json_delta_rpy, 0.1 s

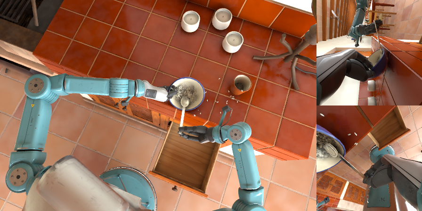R 473 -182 933, -17 98 -7, -24 -11 -96, 0, tips 15 37 124, 22 50 126, 5 50 124. L 611 -77 955, 68 -31 -67, 17 95 -26, 0, tips 16 -42 123, 23 -55 124, 4 -56 125. Camera 305 -156 1857, 24 10 -97, 37 -93 -1

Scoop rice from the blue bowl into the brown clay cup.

{"right": {"position": {"x": 2.5, "y": 0.9, "z": -4.4}, "rotation": {"roll": 0.5, "pitch": -2.4, "yaw": 0.1}}, "left": {"position": {"x": 0.0, "y": 0.1, "z": 0.0}}}
